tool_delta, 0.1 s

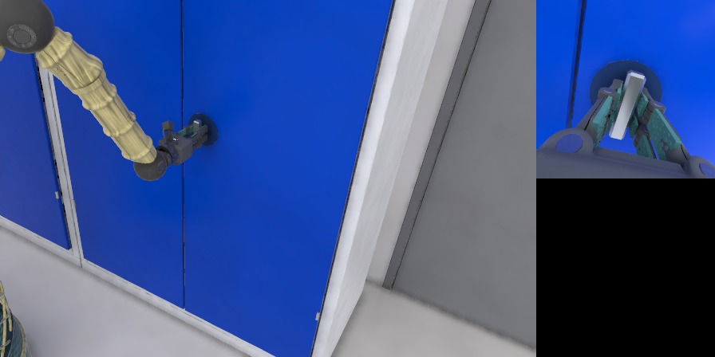R -148 722 1293, 46 1 89, 89 1 -46, 21. Camera 1723, 5 56 83, 100 -9 0

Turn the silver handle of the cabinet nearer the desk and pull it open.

R501500498500500519480
